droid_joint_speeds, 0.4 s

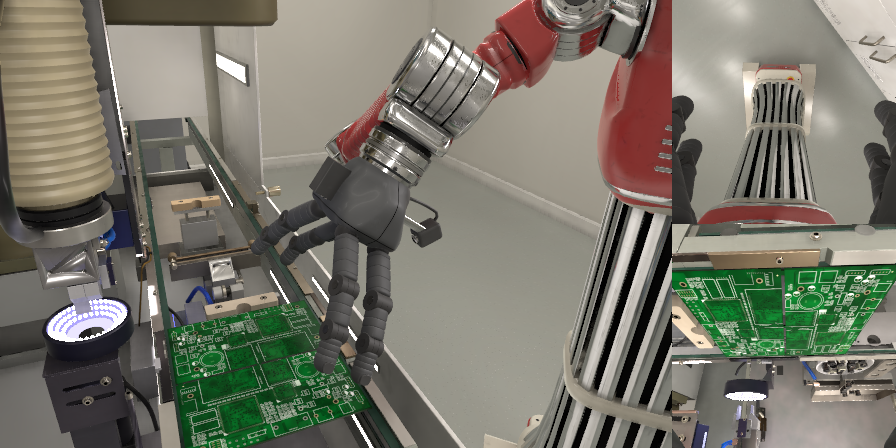R joints 33 48 -20 115 -155 108 156, 530 -442 182, 40 -40 -82, 71 71 0, 126, tips 18 -98 130, 18 97 132, -18 97 132, -18 -97 132. L joints 110 14 -84 101 -71 96 -1, 398 -27 353, 0 0 -100, 0 -100 0, 126, tips 18 74 147, 18 -74 147, -18 -74 147, -18 74 147. Torso joints 464. Camera 858 -271 434, -85 -34 -41, -38 92 2

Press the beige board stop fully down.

[0.05, 0.00, -0.02, -0.39, -0.03, -0.32, -0.16, 0.00, 0.000, 0.000, 0.000, 0.000, 0.000, 0.000, 0.000, 0.000, 0.000, 0.000, 0.000, 0.000, 0.00, 0.00, 0.00, 0.00, 0.00, 0.00, 0.00, 0.00, 0.000, 0.000, 0.000, 0.000, 0.000, 0.000, 0.000, 0.000, 0.000, 0.000, 0.000, 0.000, 0.000]
